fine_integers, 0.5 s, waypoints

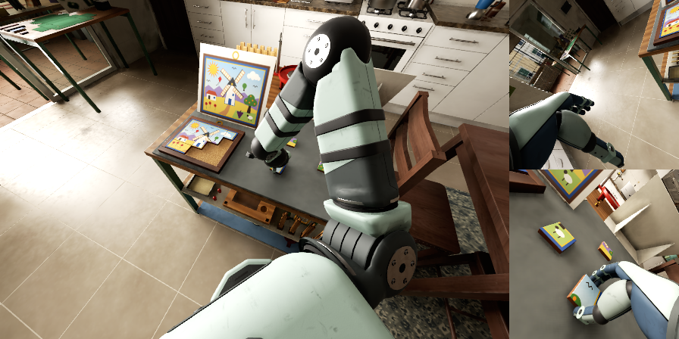R 416 -318 24, 0 0 -100, 49 -87 0, 45, tips 13 9 104, 20 67 105, 5 67 105, -8 34 51. L 453 379 261, 0 0 -100, -99 -15 0, 81, tips 13 10 103, 18 -89 104, 3 -89 105, -11 -90 102. Base. Head -30 55. Camera 116 -35 576, 49 -29 -82, -50 -87 0
41583,-31820,2430,-30391,-7884,-72,4545,1266,918,10448,2009,6740,10540,545,6706,10517,-834,3393,5136,45311,37949,26080,-23809,20439,33,8060,1262,1030,10332,1774,-8899,10427,336,-8949,10526,-1055,-9013,10209,0,0,0,-5250,9602

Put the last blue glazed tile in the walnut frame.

42099,-31452,4702,-30369,-8089,-98,3080,1291,2246,10341,1943,6209,10505,533,5963,10383,-833,3493,4759,45326,37950,26071,-23806,20436,26,8060,1259,1028,10332,1776,-8899,10427,336,-8948,10526,-1057,-9013,10209,10,9,0,-5254,9602
